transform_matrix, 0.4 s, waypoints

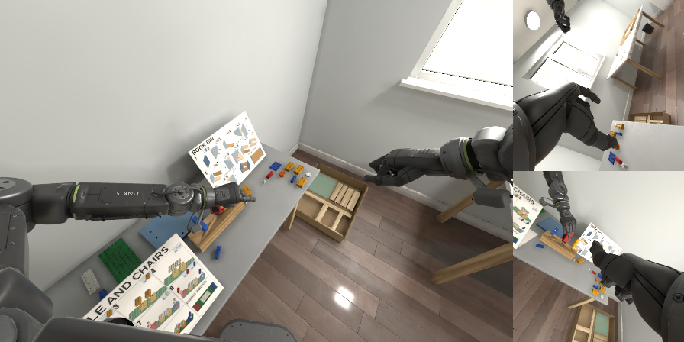R 408 -230 1243, 4 2 -100, 64 76 4, 0, tips 62 72 57, 17 35 53, 4 50 70, -8 32 49, -17 32 46. L 461 95 1048, 45 -32 -83, -18 88 -44, 40, tips 13 -1 105, 18 -78 105, 5 -29 64, -8 -27 56, -17 -29 51. Base. Camera 132 9 1555, 68 8 -73, 12 -99 0
right matrix: -0.765 0.643 0.038 0.408 0.644 0.765 0.018 -0.230 -0.018 0.039 -0.999 1.243; gripper: 0.000; thumb: 0.062 0.072 0.057; index: 0.017 0.035 0.053; middle: 0.004 0.050 0.070; ring: -0.008 0.032 0.049; little: -0.017 0.032 0.046
left matrix: -0.877 -0.176 0.446 0.461 -0.341 0.883 -0.322 0.095 -0.337 -0.435 -0.835 1.048; gripper: 0.040; thumb: 0.013 -0.001 0.105; index: 0.018 -0.078 0.105; middle: 0.005 -0.029 0.064; ring: -0.008 -0.027 0.056; little: -0.017 -0.029 0.051
base: 0.000 0.000 0.000

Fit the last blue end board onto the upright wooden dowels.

right matrix: -0.765 0.643 0.039 0.408 0.644 0.765 0.018 -0.230 -0.019 0.039 -0.999 1.242; thumb: 0.061 0.072 0.058; index: 0.017 0.035 0.054; middle: 0.004 0.049 0.069; ring: -0.009 0.032 0.049
left matrix: -0.754 -0.542 0.371 0.462 -0.645 0.717 -0.264 0.186 -0.123 -0.439 -0.890 1.073; gripper: 0.039; ring: -0.008 -0.028 0.056; little: -0.016 -0.029 0.050
base: 0.000 0.000 -0.001
